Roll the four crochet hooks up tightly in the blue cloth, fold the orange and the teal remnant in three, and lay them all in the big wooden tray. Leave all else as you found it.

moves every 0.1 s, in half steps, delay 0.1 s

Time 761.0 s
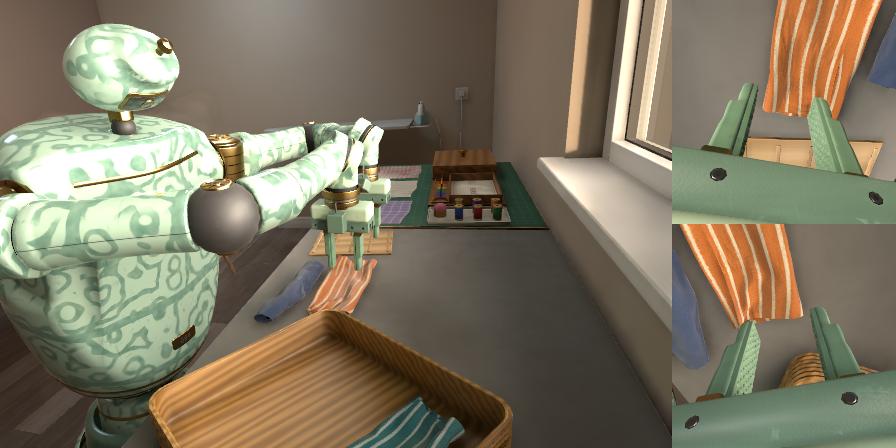C519 R492587446497600504594504467042e454537380 L505587486495600497405497531042e477538549

hold
hold
hold
hold
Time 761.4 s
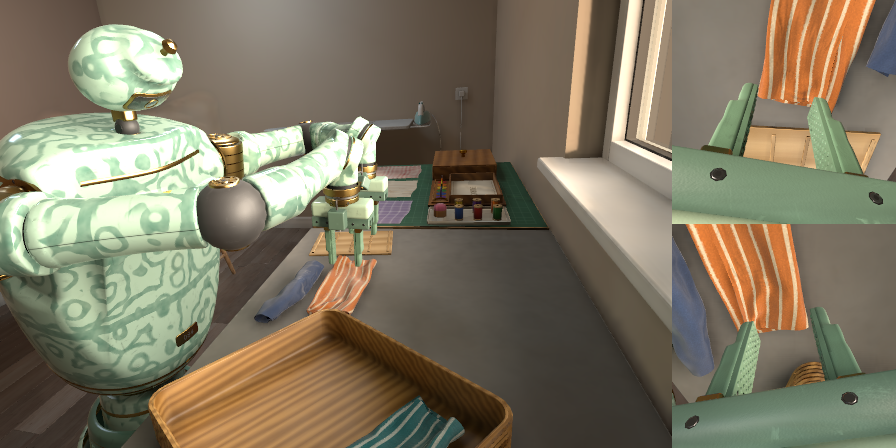C519 R492587448497600504595504468042e456537384 L505587488496600497405497530042e475538554

R498506501 L500506500
R499516498 L501516497
R500526496 L501526497
R498532497 L501534497
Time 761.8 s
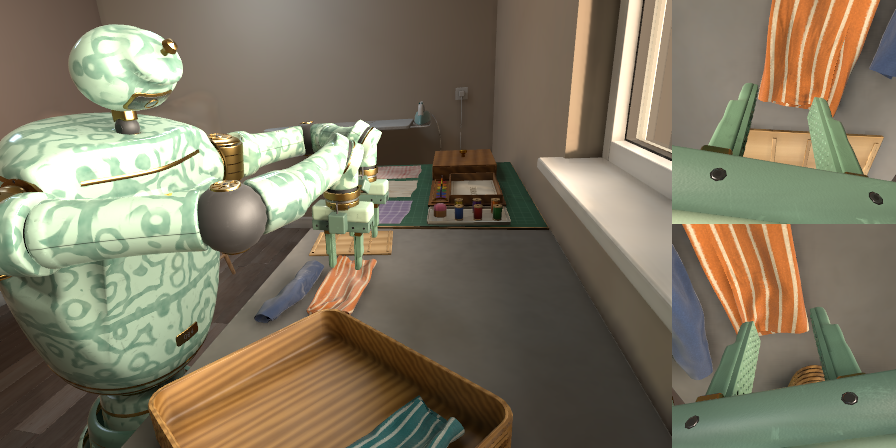C519 R492589448497600504595504468042e456539384 L505589488496600497405497530042e476538554

R496536498 L501536497499498498500
R499536498 L501536497
R499538498501500497500 L501536497
R499536498 L499536498502498499500
